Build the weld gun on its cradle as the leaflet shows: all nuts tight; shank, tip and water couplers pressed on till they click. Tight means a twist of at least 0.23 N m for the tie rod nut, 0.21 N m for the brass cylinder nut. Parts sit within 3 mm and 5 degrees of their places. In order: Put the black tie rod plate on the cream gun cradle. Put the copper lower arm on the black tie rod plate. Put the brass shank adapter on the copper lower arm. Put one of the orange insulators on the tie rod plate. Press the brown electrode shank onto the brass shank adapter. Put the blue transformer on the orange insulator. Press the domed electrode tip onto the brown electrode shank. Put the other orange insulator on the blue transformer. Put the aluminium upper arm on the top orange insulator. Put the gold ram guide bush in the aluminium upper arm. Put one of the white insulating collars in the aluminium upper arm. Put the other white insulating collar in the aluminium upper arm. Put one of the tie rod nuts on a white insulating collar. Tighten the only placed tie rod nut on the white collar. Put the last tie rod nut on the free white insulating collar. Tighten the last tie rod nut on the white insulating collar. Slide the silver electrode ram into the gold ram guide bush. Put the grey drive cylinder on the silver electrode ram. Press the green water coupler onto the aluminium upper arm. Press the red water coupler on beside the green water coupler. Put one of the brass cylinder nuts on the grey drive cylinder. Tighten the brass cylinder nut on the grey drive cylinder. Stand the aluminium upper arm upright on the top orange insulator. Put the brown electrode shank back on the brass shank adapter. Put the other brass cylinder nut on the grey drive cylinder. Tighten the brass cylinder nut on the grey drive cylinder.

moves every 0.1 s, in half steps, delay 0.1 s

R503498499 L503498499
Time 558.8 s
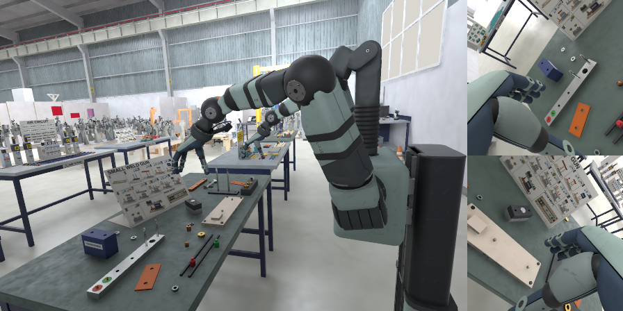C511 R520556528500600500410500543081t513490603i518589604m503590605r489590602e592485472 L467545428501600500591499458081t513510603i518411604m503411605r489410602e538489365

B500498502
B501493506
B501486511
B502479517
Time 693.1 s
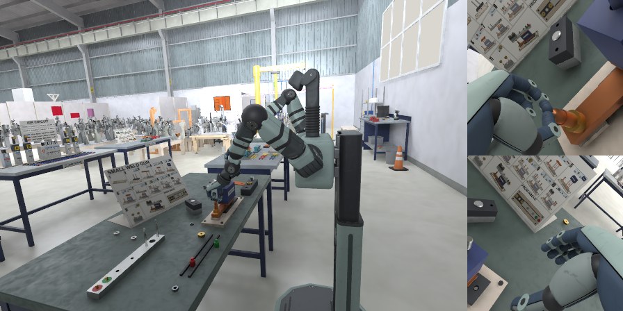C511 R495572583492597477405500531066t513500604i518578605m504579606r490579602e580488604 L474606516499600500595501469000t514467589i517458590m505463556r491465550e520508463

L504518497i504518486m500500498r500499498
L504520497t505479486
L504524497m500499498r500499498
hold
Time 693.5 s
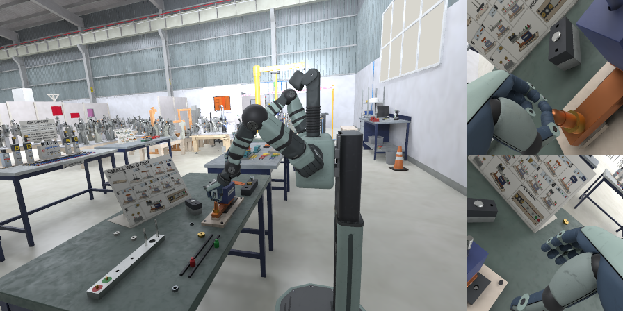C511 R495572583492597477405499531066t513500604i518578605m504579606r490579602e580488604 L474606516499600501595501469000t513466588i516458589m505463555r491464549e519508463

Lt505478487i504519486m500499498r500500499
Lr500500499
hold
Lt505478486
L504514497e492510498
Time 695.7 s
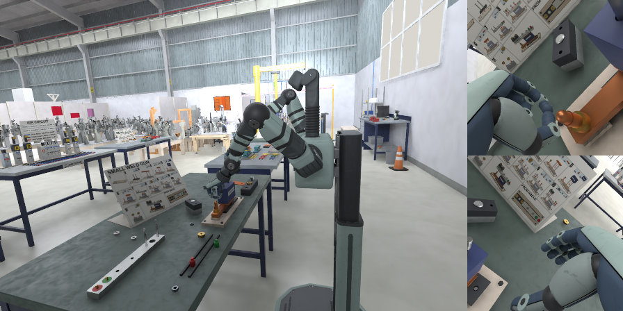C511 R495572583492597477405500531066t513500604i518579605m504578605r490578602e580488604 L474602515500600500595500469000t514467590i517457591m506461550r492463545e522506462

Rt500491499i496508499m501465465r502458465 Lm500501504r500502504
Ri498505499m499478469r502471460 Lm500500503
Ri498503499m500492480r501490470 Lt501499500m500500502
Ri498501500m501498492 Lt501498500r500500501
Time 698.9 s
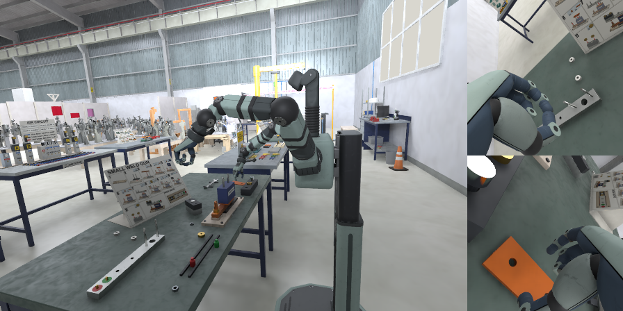C511 R503622656500600500438500422039t513504597i513574597m505537563r491534556e568535648 L453552471500600500599500490000t514466590i517457591m506463557r492465551e542504442

R503522499
R503518499
R501512498
hold
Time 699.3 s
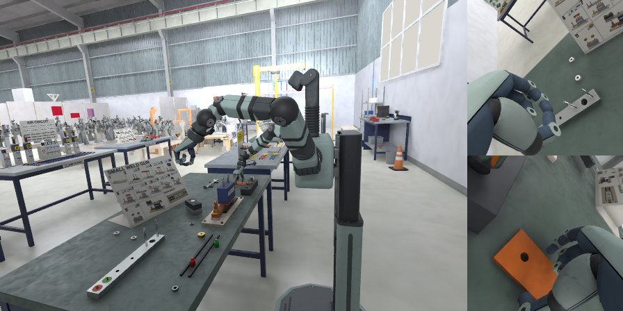C511 R503627656500600500437500422039t513504597i513574597m505537563r491534556e566538648 L453552471500600500599500490000t514466590i517457591m506463557r492465551e542504442

hold
hold
R503502499t500504496i500497496
R503504499500502500500t500506494i500495494
Ri500495495
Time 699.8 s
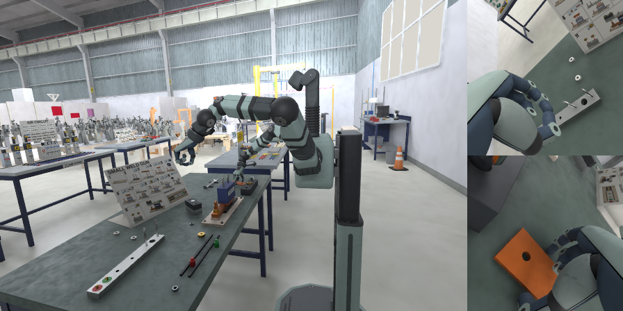C511 R503628656500600500437500422038t513505595i513573596m505537563r491534556e566539648 L453552471500600500599500490000t514466590i517457591m506463557r492465551e541504442

R503500499499500502500t500504497i500495498
Rt500505499i500495500
R503500499t500503500i500499500
Rt500504500i501495499m500500499r500500499
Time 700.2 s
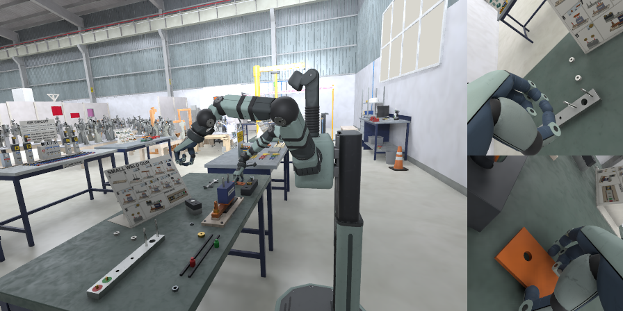C511 R503629656500600500437500422030t513511591i513569591m505537563r491534556e566539649 L453552471500600500599500490000t514466590i517457591m506463557r492465551e542504442

Rt500505500i501494499m500500497r500500498
Rr500500497
Rt500505499i501493498m500500497
hold
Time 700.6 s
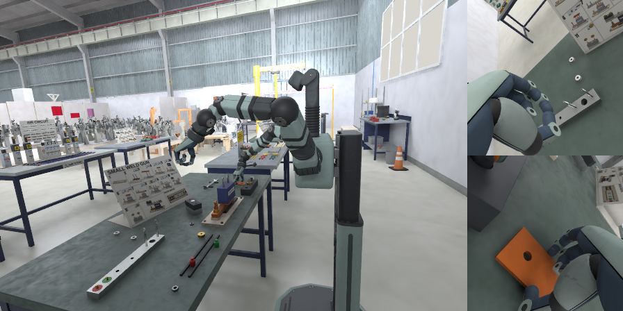C511 R503628656500600500437500422030t513511591i513569592m505537559r492534553e566539649 L453552471500600500599500490000t514466590i517457591m506463557r492465551e541504442

Rt500507499i501492498m500500497r500500498
R501500498
R501490498t500508499i501490498m500500497r500500498
R501478498
R500466496500500500500t500510498i502488497m500500498r500501498
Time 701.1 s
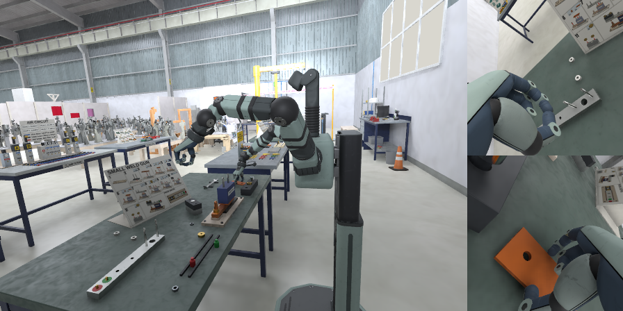C511 R503627656500600500437500422029t514511591i513569592m505537556r492534550e566539649 L453552471500600500599500490000t514466590i517457591m506463557r492465551e541504442

R499458488500502500500t500511497
R494452472500508500500
R487450455500514500500t499512497i501487497m500501498r500501498
R479448433501520498500
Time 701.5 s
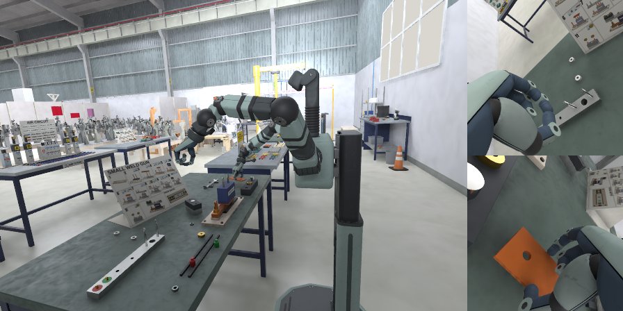C511 R501618652500600500434500425029t514512592i514569592m505537554r491535549e568532647 L453551471500600500599500490000t514466590i517457591m506463557r492465551e542504442

R472448418501526498500
R469446412500530500500e505444469
R472444411500530500500
R472444411500528500500
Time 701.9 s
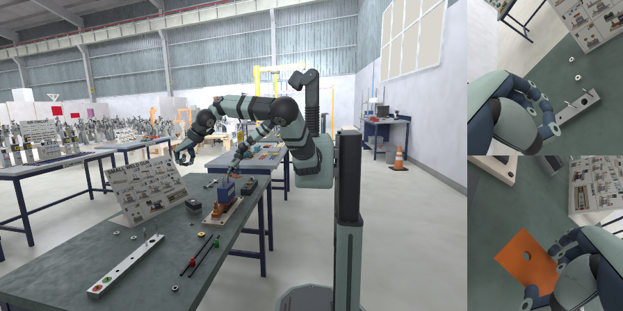C511 R495607635500600500420500440029t513512592i513569592m505538553r491536547e569518641 L453552471500600500600500490000t514466590i517457591m506463557r492465551e542503442

R470446410500528500500
R470446410500530500500
R469446412500530500500
R469446412500530500500
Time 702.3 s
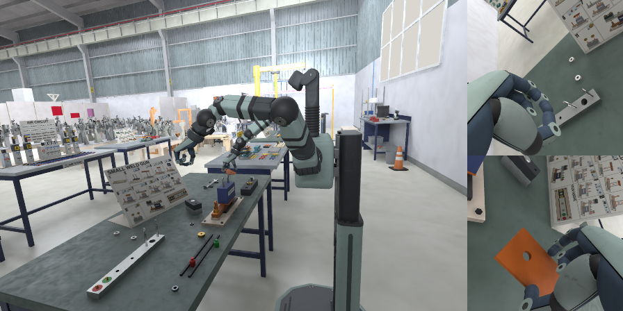C511 R487595615500600500409500460029t513512592i513569592m505538553r491536547e568507630 L453552471500600500599500490000t514466590i517457591m506463557r492465551e541503442

R472448411500528500500
R471448413500528500500
R471446413500530500500
R471448417500528500500
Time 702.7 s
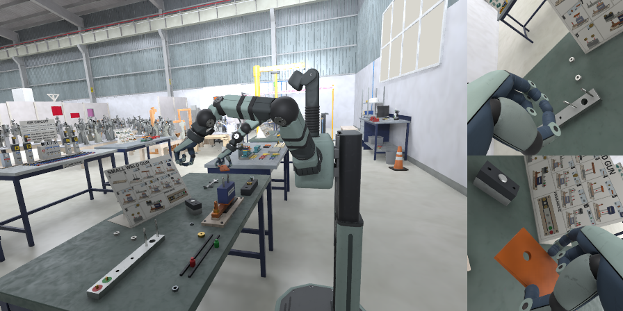C511 R480584596500600500402500481029t513512592i513569592m505538553r491536547e565499615 L453552470500600500600500490000t514466590i517457591m506463557r492465551e541503442

R475454426500524500500
R486474457500516500500
R497490487
R503498504499500502500
